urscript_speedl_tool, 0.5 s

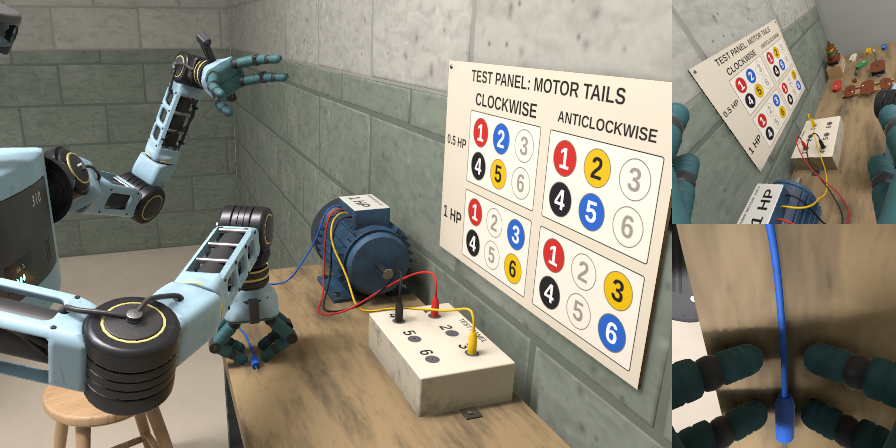R -130 495 849, 0 100 1, 97 0 25, 20, tips 19 -18 109, 19 18 109, -19 18 109, -19 -18 109. L -154 96 1140, 65 7 -76, -71 42 -57, 112, tips 19 66 131, 19 -66 131, -19 -66 131, -19 66 131. Base. Camera 1308, 0 30 95, 100 0 0

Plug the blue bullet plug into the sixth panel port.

speedl(in_tool([0.001, 0.000, 0.002, 0.00, 0.00, 0.00]), a=5) # right
rq_move(232) # right
set_thumb([0.000, 0.011, -0.001]) # right
set_index([0.000, -0.011, -0.001]) # right
set_middle([0.000, -0.009, -0.001]) # right
set_ring([0.000, 0.010, -0.001]) # right
speedl(in_tool([-0.001, -0.001, 0.000, 0.00, 0.00, 0.00]), a=5) # left
rq_move(0) # left
set_thumb([0.000, 0.000, 0.000]) # left
set_index([0.000, 0.000, 0.000]) # left
set_middle([0.000, 0.000, 0.000]) # left
set_ring([0.000, 0.000, 0.000]) # left
set_base([0.000, 0.000, 0.000])
